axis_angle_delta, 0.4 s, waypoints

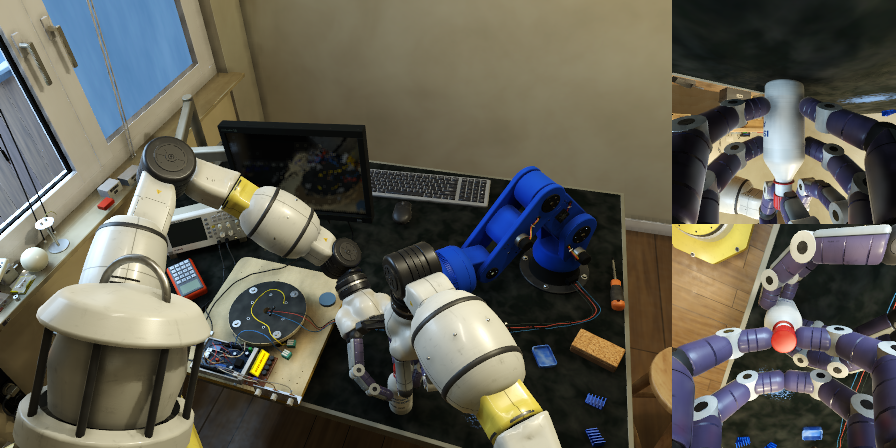R 614 186 137, 0 0 -100, 44 90 0, 20, tips 29 -22 210, 29 23 210, -29 9 210, -29 -10 209. L 587 210 65, -9 -87 -49, 99 -11 0, 34, tips 30 30 233, 29 -30 233, -29 -35 234, -29 36 234. Camera 223 -358 1202, 31 67 -67, 86 -49 -10

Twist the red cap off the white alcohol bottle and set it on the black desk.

right position: 0.1 -0.1 2.3; gripper: 0.5; thumb: 0.0 1.8 -1.0; index: -0.1 -2.6 -1.4; middle: 0.0 -2.5 -1.7; ring: 0.0 2.6 -1.6
left position: 0.0 0.0 0.0; rotation: -0.56 0.82 0.08 0.3; gripper: 3.5; thumb: 0.0 0.2 0.0; index: 0.0 -0.2 0.0; middle: 0.0 -0.2 0.0; ring: 0.0 0.2 0.0
